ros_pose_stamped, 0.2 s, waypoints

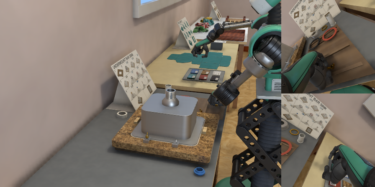R 416 -430 983, 1 1 -100, 100 -10 0, 13, tips 17 27 107, 17 67 108, 6 43 74, -10 40 66, -21 39 59. L 262 -158 771, 0 0 -100, -98 -18 0, 7, tips 17 -31 107, 18 -63 108, 6 -43 74, -10 -40 66, -22 -39 60. Base. Camera 144 1618 1513, 29 -89 -36, -95 -31 0
right_pose: {position: {x: 0.4159, y: -0.4302, z: 0.9833}, orientation: {x: -0.741, y: -0.671, z: -0.005, w: 0.001}}
right_gripper: {position: 0.0132}
right_thumb: {thumb_x: 0.0174, thumb_y: 0.0269, thumb_z: 0.1066}
right_index: {index_x: 0.0173, index_y: 0.0670, index_z: 0.1075}
right_middle: {middle_x: 0.0065, middle_y: 0.0431, middle_z: 0.0742}
right_ring: {ring_x: -0.0099, ring_y: 0.0402, ring_z: 0.0659}
right_little: {little_x: -0.0212, little_y: 0.0389, little_z: 0.0592}
left_pose: {position: {x: 0.2621, y: -0.1576, z: 0.7709}, orientation: {x: -0.767, y: 0.641, z: 0.000, w: 0.001}}
left_gripper: {position: 0.0072}
left_thumb: {thumb_x: 0.0173, thumb_y: -0.0311, thumb_z: 0.1067}
left_index: {index_x: 0.0179, index_y: -0.0632, index_z: 0.1078}
left_middle: {middle_x: 0.0063, middle_y: -0.0435, middle_z: 0.0742}
left_ring: {ring_x: -0.0099, ring_y: -0.0405, ring_z: 0.0662}
left_little: {little_x: -0.0215, little_y: -0.0387, little_z: 0.0597}
base: {forward: 0.0000, left: 0.0000, turn_left: 0.000}

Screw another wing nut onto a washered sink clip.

right_pose: {position: {x: 0.4160, y: -0.4300, z: 0.9834}, orientation: {x: -0.741, y: -0.671, z: -0.005, w: 0.001}}
right_gripper: {position: 0.0136}
right_thumb: {thumb_x: 0.0174, thumb_y: 0.0268, thumb_z: 0.1066}
right_index: {index_x: 0.0171, index_y: 0.0668, index_z: 0.1075}
right_middle: {middle_x: 0.0065, middle_y: 0.0432, middle_z: 0.0743}
right_ring: {ring_x: -0.0099, ring_y: 0.0402, ring_z: 0.0661}
right_little: {little_x: -0.0209, little_y: 0.0390, little_z: 0.0592}
left_pose: {position: {x: 0.2620, y: -0.1577, z: 0.7711}, orientation: {x: -0.767, y: 0.641, z: 0.000, w: 0.001}}
left_gripper: {position: 0.0009}
left_thumb: {thumb_x: 0.0173, thumb_y: -0.0361, thumb_z: 0.1067}
left_index: {index_x: 0.0179, index_y: -0.0582, index_z: 0.1078}
left_middle: {middle_x: 0.0062, middle_y: -0.0436, middle_z: 0.0744}
left_ring: {ring_x: -0.0099, ring_y: -0.0404, ring_z: 0.0668}
left_little: {little_x: -0.0213, little_y: -0.0391, little_z: 0.0603}
